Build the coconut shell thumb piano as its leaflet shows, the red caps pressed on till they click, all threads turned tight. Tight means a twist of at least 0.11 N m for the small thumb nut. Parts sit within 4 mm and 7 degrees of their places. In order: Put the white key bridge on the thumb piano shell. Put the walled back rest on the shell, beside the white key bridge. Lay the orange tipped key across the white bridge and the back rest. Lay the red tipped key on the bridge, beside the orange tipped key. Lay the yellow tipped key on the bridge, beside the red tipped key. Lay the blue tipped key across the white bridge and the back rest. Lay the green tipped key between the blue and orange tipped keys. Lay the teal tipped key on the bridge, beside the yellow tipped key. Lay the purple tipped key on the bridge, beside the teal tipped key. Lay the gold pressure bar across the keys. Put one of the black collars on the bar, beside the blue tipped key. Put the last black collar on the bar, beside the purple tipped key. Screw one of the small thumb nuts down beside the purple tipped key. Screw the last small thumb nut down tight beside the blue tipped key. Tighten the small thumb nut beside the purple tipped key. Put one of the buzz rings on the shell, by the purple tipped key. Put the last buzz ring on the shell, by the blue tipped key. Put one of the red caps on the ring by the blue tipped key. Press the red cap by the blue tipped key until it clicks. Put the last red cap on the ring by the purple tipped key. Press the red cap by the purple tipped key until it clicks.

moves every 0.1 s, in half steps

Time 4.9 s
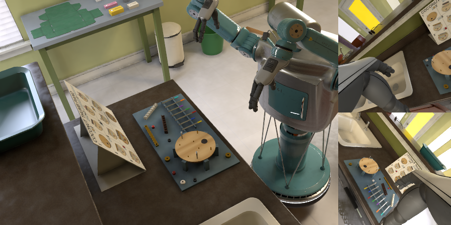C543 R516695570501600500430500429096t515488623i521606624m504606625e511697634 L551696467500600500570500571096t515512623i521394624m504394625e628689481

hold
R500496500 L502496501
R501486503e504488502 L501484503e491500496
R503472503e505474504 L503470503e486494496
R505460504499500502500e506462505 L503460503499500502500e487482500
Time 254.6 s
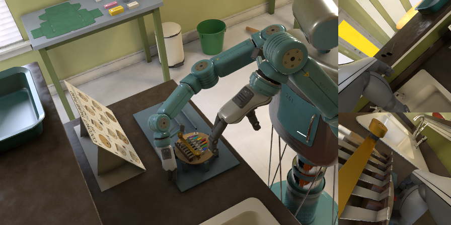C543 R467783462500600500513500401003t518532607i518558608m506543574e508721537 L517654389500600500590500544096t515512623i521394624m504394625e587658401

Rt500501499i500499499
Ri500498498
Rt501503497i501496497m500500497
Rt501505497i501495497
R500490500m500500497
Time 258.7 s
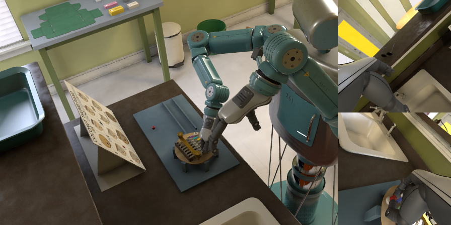C543 R505766477497600495448494415001t518534606i519556608m507544563e506708572 L517654389500600500590500544096t515512623i521394624m504394625e587658400

hold
Rt500503499i501495497
Rt500501500i500498499
Rt500499500i500501500
Rt500499500
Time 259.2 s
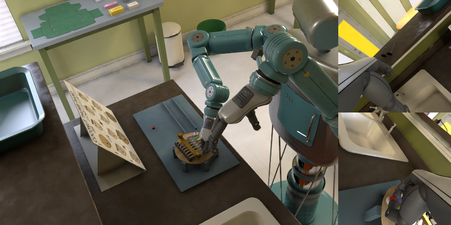C543 R505766477497600495448494415002t518533606i518557608m507544563e506708572 L517654389500600500590500544096t515512623i521394624m504394625e587658400

Rt500498500i500502500
Rt500497500i500502499
Rt500495500i499504500
Rt500497500i499504500m500500501
Rt499500500i500504500m500499506
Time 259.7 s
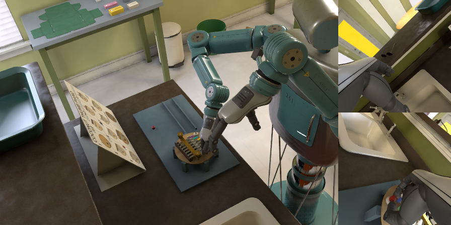C543 R505766477497600495448494415009t518529606i518562608m507544563e506708572 L517654389500600500590500544096t515512623i521394624m504394625e587658400

Rt500502500i500502500
R500498500m500500506
R502494501503500499500m500500506
R503490499503500497500
R503488499506500496500
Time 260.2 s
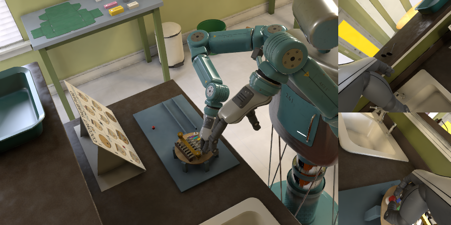C543 R506765477498600496448496415008t518530606i518564608m507543573e506707571 L517654389500600500590500544096t515512623i521394624m504394625e587658401

R503490499506500496500m500500502
R503488499505500498500
R500492500503500497500
R500496500
hold
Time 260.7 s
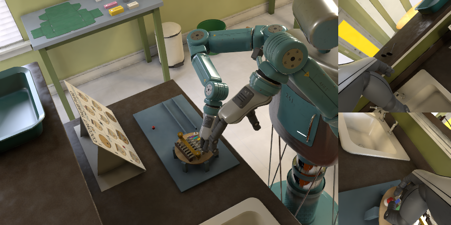C543 R506762477501600500448500415008t518531606i518564608m507543574e506705570 L517654389500600500590500544096t515512623i521394624m504394625e587658400

hold
Rt500505500i501495500
hold
Ri501495500
Ri500495500
Ri500495500
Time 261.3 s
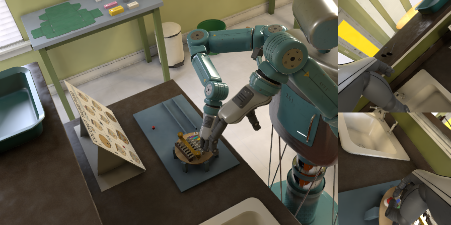C543 R506762477501600500448500415000t518535606i519558608m507543574e506705570 L517654389500600500590500544096t515512623i521394624m504394625e587658400

Rt500501500i500495500
Rt500502500i501495499
Rt500503500
Rt500503500
Rt500504500i500499500
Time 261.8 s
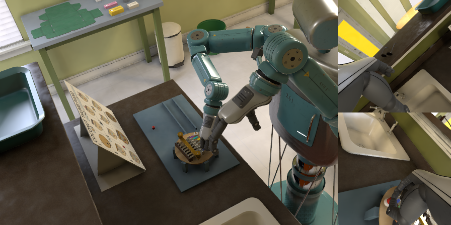C543 R506762477501600500448500415000t518538607i520552608m507543574e506705570 L517654389500600500590500544096t515512623i521394624m504394625e587658400

R500502500t500505500
R500506500t500500499e499496497
R500510500t500502498i500497498m500500498
R500512500t500503497i500495497m500500497
R502516501t501507496i501493496m500500497
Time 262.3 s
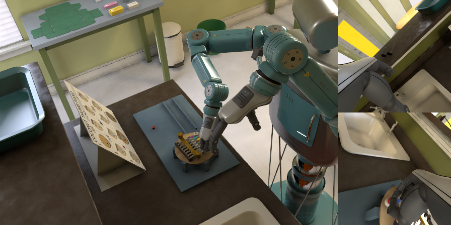C543 R506763476500600499448500415000t518540605i519551607m507543572e505705569 L517653389500600500590500544096t515512623i521394624m504394625e587659401

R501520503t501509496i501492496m500500497
R501520503m500500497
R500500500500500500500m500500497
R500500500m500500497
Rm500500497
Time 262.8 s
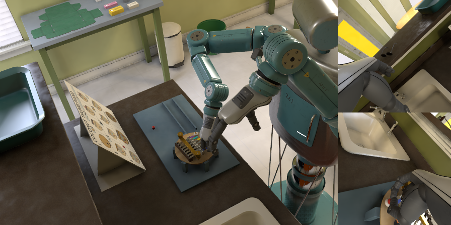C543 R506764476500600499448499415000t517541606i523549607m507543568e506705570 L517654389500600500590500544096t515512623i521394624m504394625e587659401

Rm500500497
Rm500500497
Rm500500497
R499500502503500499500i498494497
R501490503t501502498i498499498m500500502
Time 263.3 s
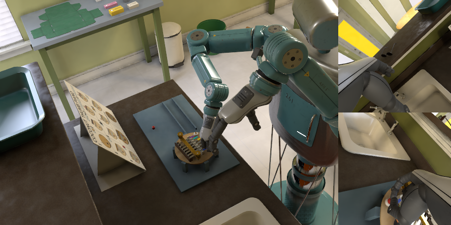C543 R506763477501600500448500415000t517541606i522550607m507544564e505705569 L517654389500600500590500544096t515512623i521394624m504394625e587659401

R499478502t500493500i496510500m500500506
R499464502t500488501i496516500m500500509
R493460506500502500500t500488502i497515501m500499507
R471470524500506500500m499500505
R448484544500512500500t500496500
